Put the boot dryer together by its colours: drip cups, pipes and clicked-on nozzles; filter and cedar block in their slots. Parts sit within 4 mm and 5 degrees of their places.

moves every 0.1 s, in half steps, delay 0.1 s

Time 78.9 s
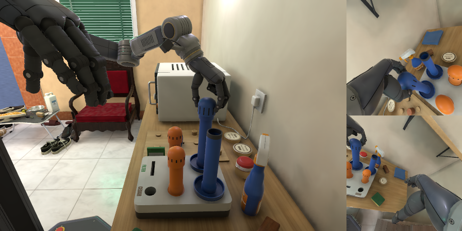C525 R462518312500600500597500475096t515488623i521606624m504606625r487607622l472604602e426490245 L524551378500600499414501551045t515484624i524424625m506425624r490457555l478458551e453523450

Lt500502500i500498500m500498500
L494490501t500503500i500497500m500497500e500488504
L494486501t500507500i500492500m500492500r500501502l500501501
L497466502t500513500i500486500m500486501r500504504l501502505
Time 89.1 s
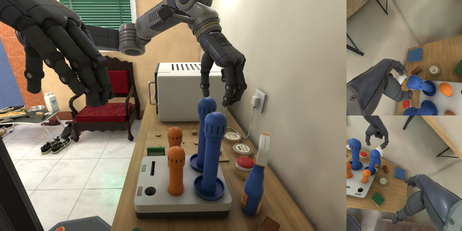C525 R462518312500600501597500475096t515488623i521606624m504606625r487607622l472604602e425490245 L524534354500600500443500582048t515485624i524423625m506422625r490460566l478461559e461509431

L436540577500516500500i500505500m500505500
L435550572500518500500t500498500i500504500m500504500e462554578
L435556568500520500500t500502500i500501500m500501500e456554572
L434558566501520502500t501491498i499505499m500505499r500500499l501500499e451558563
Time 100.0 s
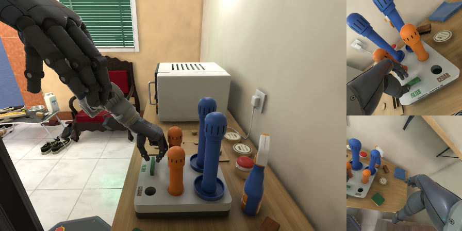C525 R462518312500600500597500475096t515488623i521606624m504606625r487607622l472604602e425490245 L482595373504600497400504500018t515470624i523436626m506437625r490459563l478460557e412573436

L486468496t500513500i501487499m500487500e520492502
L475436493t500516500i500485500m500485500r500500502l501500501e538486501
L468416497500498500500t500512500r500501501e546480496
L470408508501498502500
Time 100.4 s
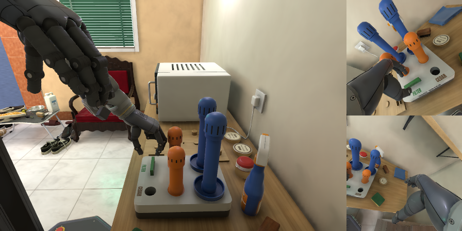C525 R462518312500600500597500475096t515488623i521606624m504606625r487607622l472604602e425490245 L478583372504600497400504499046t515484624i523422625m506422625r490459566l479460559e419571436

L493418539501498502500i500498500l500501501
L521436571501498502500
L541454590501496502500
L550468594
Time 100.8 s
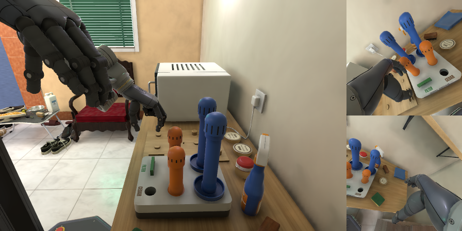C525 R462518312500600501597500475096t515488623i521606624m504606625r487607622l472604602e426490245 L481569385503600498400503497050t515486624i523420625m506421625r490460566l479461560e424566440

L558472591501498502500e506478543
L564472586501496502500e517472541
L572472576e525468534
L579472568502498499500
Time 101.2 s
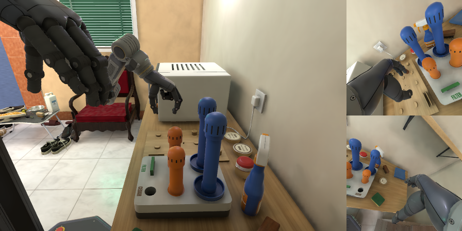C525 R462518312500600500597500475096t515488623i521606624m504606625r487607622l472604602e425490245 L493563402502600498400501496050t515486624i523420625m506421625r490460566l478461560e426562447

L587470558502496499500
L592474546500496500500
L593494534500496500500
L591520526
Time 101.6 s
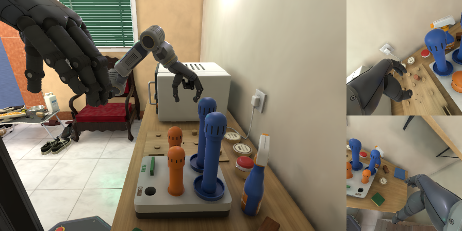C525 R462518312500600500597500475096t515488623i521606624m504606625r487607622l472604602e425490245 L516559414500600498400500493050t515486624i523420625m506421625r490460566l479461560e437551451

L574556520502498499500e514490492
L552586514502496499500e495510491
L530604508502496499500e483526487
L516610504e478532485
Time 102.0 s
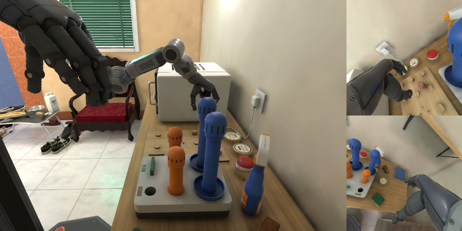C525 R462518312500600500597500475096t515488623i521606624m504606625r487607622l472604602e425490245 L529575417500600499400500491050t515486624i523420625m506421625r490460566l479461560e438552448

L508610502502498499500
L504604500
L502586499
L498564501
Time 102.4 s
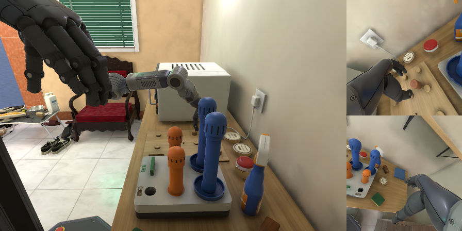C525 R462518312500600500597500475096t515488623i521606624m504606625r487607622l472604602e425490245 L531597417500600500401500490050t515486624i523420625m506421625r490460566l479461560e433558445

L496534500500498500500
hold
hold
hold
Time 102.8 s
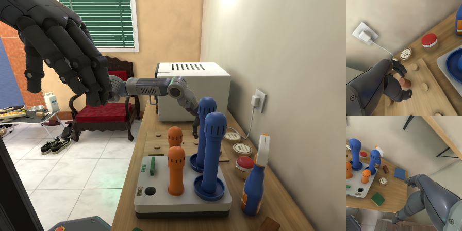C525 R462518312500600500597500475096t515488623i521606624m504606625r487607622l472604602e425490245 L531601417499600500401499489050t515486624i523420625m506421625r490460566l479461560e432559444

hold
hold
L506490518499510498500
L511482535500520500500
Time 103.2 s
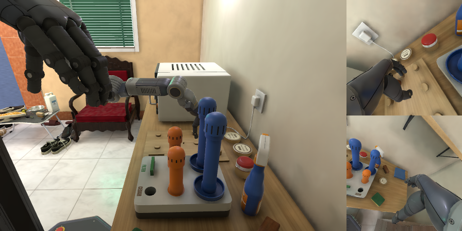C525 R462518312500600500597500475096t515488623i521606624m504606625r487607622l472604602e425490245 L531601417499600500400499490050t515486624i523420625m506421625r490460566l479461560e432559444

L515486547500526500500
L515498547500528500500
L515508542499524498500
L513512534499516498500
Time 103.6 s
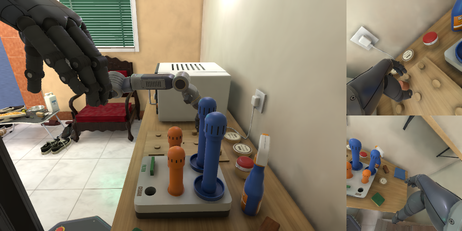C525 R462518312500600500597500475096t515488623i521606624m504606625r487607622l472604602e425490245 L536600428500600500401500511050t515486624i523420625m506421625r490460566l479461560e434555449

L505508520501508497500
L500502507
L497500502500500500500
hold
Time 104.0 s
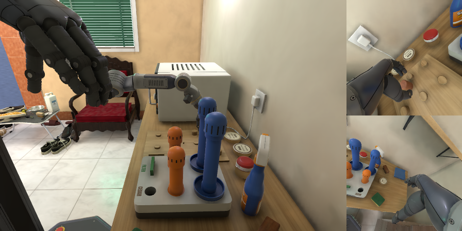C525 R462518312500600500597500475096t515488623i521606624m504606625r487607622l472604602e425490245 L537601431500600500401500515050t515486624i523420625m506421625r490460566l479461560e434554450

L498498501
L503490512
L507484524
L509494527
L506510522
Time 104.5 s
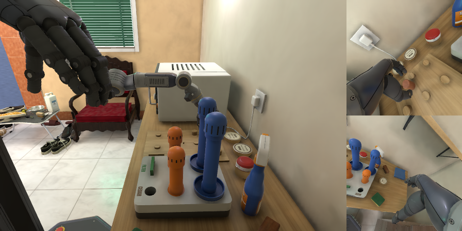C525 R462518312500600500597500475096t515488623i521606624m504606625r487607622l472604602e425490245 L538600433500600500401500515050t515486624i523420625m506421625r490460566l479461560e435553450

L503510512
hold
L498498501500500500500
hold
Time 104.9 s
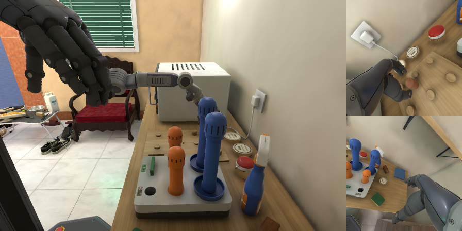C525 R462518312500600500597500475096t515488623i521606624m504606625r487607622l472604602e425490245 L539601436500600500401500515050t515486624i523420625m506421625r490460566l479461560e436552451

L497502499t500495500i500504500m500504500
L497514499t500494500i500505500
L497528499m500504500
L497528499t500496500i500505500m500504500e503500498
L497518499t500496500i500505500m500504500
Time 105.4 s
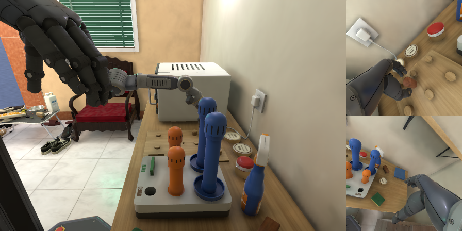C525 R462518312500600500597500475096t515488623i521606624m504606625r487607622l472604602e425490245 L539606436500600500401500515040t515480624i523425625m506426625r490460566l479461560e436553450

L498508501i500505500m500504500
Lt500496500i500505500m500504500
Lt500496500i500505500m500504500
L498494501t500496500i500505500m500504500
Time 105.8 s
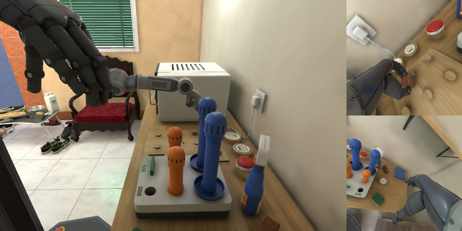C525 R462518312500600500597500475096t515488623i521606624m504606625r487607622l472604602e425490245 L539607436500600500401500515031t515477624i523431625m506430625r490460566l479461560e436553450

L498470501t500496500i500505500m500504500
L496440500500498500500t500501500i501500500m500504500
L495414499500494500500t500499500i500501500m501500500
L492398498500490500500t501489498i499505499m500503499r500499499l500499499
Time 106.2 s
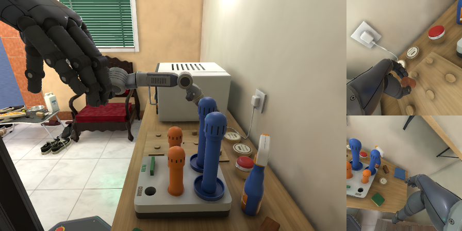C525 R462518312500600500597500475096t515488623i521606624m504606625r487607622l472604602e425490245 L539599436500600500401500514028t515477625i524434626m506434625r490460566l479461560e436552451

L485390495500486500500t502479494i498510497m500506497r500500497l501500497
L477392492500484500500t502474492i498513496m499511496e509476520
L467396487500484500500t502476492r500500497l501499497e507476519
L454402480499484503500i498514496m500512496r500500497l501499497e504482514
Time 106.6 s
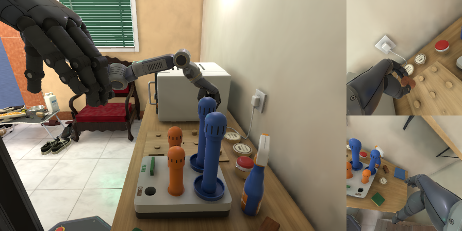C525 R462518312500600500597500475096t515488623i521606624m504606625r487607622l472604602e425490245 L534573434501600500400501502024t515473624i524434626m506433625r490460563l479461557e437547456

L438416473499482503500r500500497e499494510
L423434466500482500500r500500497l500500498e492506507
L410460460500480500500e482520501
L401484458499480503500r500499497l500500498e475528493
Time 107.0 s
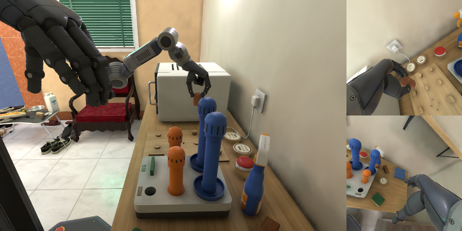C525 R462518312500600500597500475096t515488623i521606624m504606625r487607622l472604602e425490245 L518558427501600500401501487024t515473624i524435626m506434625r490460560l479460554e434549458

L400502452499480503500e476534486
L402512446499480503500e477536481
L408518438499480503500r499499499l500499499
L418518430501480502500
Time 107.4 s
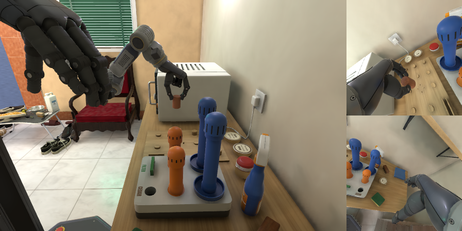C525 R462518312500600500597500475096t515488623i521606624m504606625r487607622l472604602e425490245 L499559418501600500404501474024t515473624i524435626m506434625r491459557l479460552e430555455

L433518424501480502500
L446516418499482503500r500499499l500499499e531490470
L460514415499486503500e566428515
L471512418498486501500e592382527
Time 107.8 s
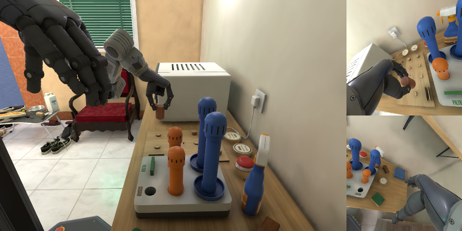C525 R462518312500600500597500475096t515488623i521606624m504606625r487607622l472604602e425490245 L486562401500600500408500460024t515473624i524435626m506434625r490458557l478459551e432558448

L477514421499482503500e593380497
L485516410499482503500e585398448
L494516397498482501500e571422410
L498520393498480501500e552452394
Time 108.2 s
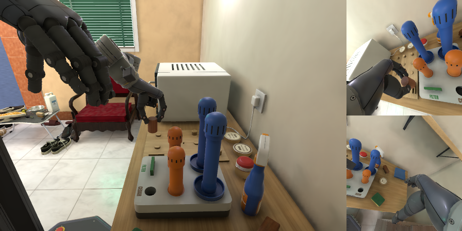C525 R462518312500600500597500475096t515488623i521606624m504606625r487607622l472604602e425490245 L482566382500600500414500449024t515473624i524435626m506434625r490458556l478458551e451534446

L499526394500482500500e535468392
L498540402500484500500e522470395
L500554412497484499500e513468402
L501570430497486499500e502486416
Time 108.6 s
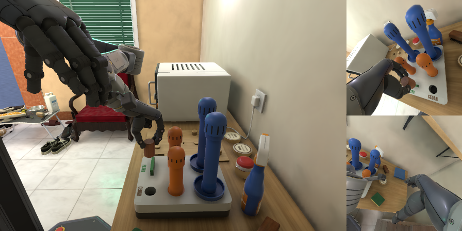C525 R462518312500600500597500475096t515488623i521606624m504606625r487607622l472604602e426490245 L482575357500600501423500436024t515473624i524435626m506434625r490458556l478458551e460523416

L500580449497488499500e491514433
L499574470498490501500
L497558488500494500500
L496532498
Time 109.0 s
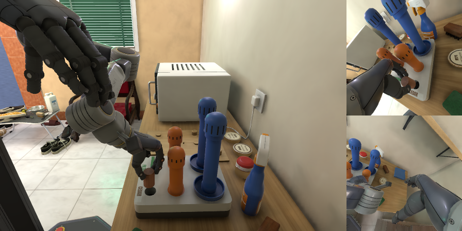C525 R462518312500600500597500475096t515488623i521606624m504606625r487607622l472604602e426490245 L482590349499600500428500431024t515473624i524435626m506434625r490458556l478458551e458526407

L497508502499500498500
L499498503
hold
hold
L498502501501500497500
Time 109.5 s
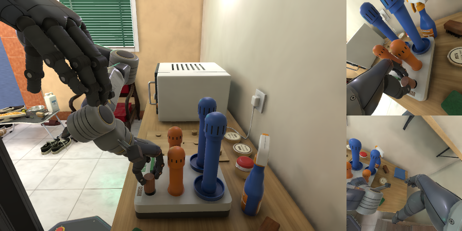C525 R462518312500600500597500475096t515488623i521606624m504606625r487607622l472604602e426490245 L482593349500600500428500430024t515473624i524435626m506434625r490458556l478458551e457528406

L498508501499500494500
L497510502
L497510502
L498510501
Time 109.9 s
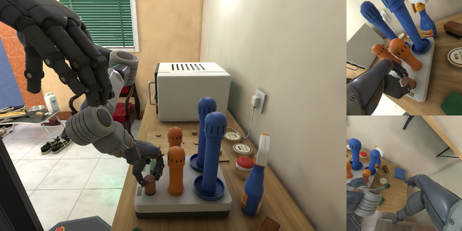C525 R462518312500600500597500475096t515488623i521606624m504606625r487607622l472604602e426490245 L482594349503600500428502430024t515473624i524435626m506434625r490458556l478458551e457530406

L498510501
L498510501
L498510501
L497510502
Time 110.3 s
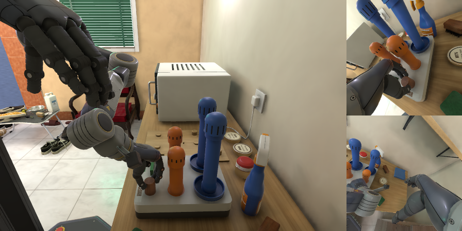C525 R462518312500600500597500475096t515488623i521606624m504606625r487607622l472604602e426490245 L482597349503600500428502430024t515473624i524435626m506434625r490458556l478458551e456531406

L497510502
L498510501
L498510501
L499510503
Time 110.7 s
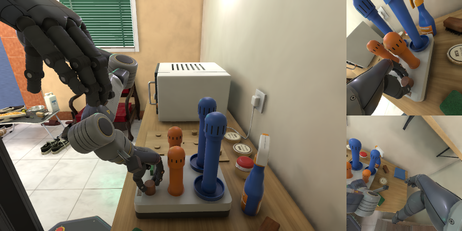C525 R462518312500600500597500475096t515488623i521606624m504606625r487607622l472604602e426490245 L482599349503600500428502430024t515473624i524435626m506434625r490458556l478458551e456532405

L499508503e500498496
L498508501e500496493
L498506501
hold
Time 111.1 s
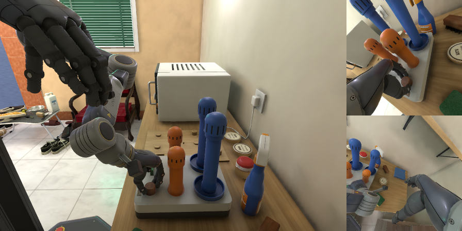C525 R462518312500600500597500475096t515488623i521606624m504606625r487607622l472604602e426490245 L482602349503600500428502430024t515473624i524435626m506434625r490458556l478458551e455532405

hold
L497498502t502479494i499511497r500499499
Lt501490498i500505499m500505498
L498496501t500501500i500499500m500499500r500501500
L498492501t500502500i499498500m500498500r500501500
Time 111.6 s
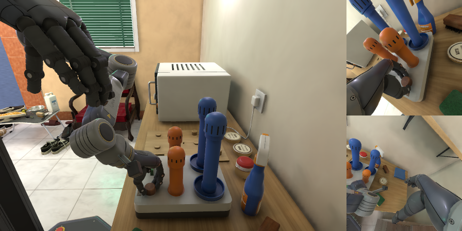C525 R462518312500600500597500475096t515488623i521606624m504606625r487607622l472604602e426490245 L482602349503600500428502430025t515474625i524434626m506433625r490457556l478458551e455532405

L497468499t500502500i499497500m500497500
L496442498t500503500i499496500m500496500
L489424488t500509500i500490500m500491500r500500503l500501501
L478418478t500507500i500492500m500493500r500501504l501502505e509462479
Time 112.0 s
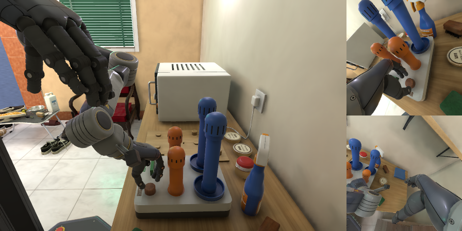C525 R462518312500600500597500475096t515488623i521606624m504606625r487607622l472604602e426490245 L481591347503600499428502430035t515478625i523429626m506428625r490458556l478459551e457528405

L468422465r500501507l500501504e506456462
L470440464l500501503e501462462
L481470479r500500503l500500502e499480475
Lr500500502
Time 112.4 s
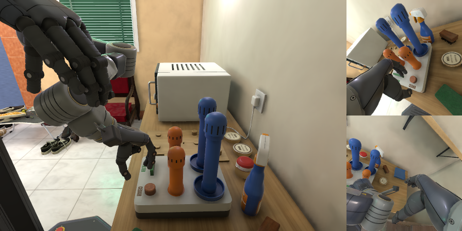C525 R462518312500600501597500475096t515488623i521606624m504606625r487607622l472604602e426490245 L476578341503600500428502430045t515483624i524424626m506423625r490459563l478460556e458521399

Lr500500502l500500502
hold
L494498506500504500500r500500502l500500502
L473492521500516500500e511480526
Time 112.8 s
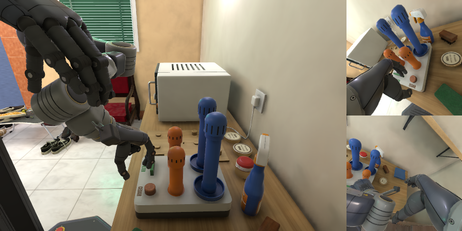C525 R462518312500600500597500475096t515488623i521606624m504606625r487607622l472604602e426490245 L476578341503600500428502431045t515483624i524424626m506423625r490459565l478460558e458521400

L449486536500528500500e518456543
L449486539500530500500l501500501e515452538
L459490533500524500500l501501501e510458529
L467492526500520500500e507460524
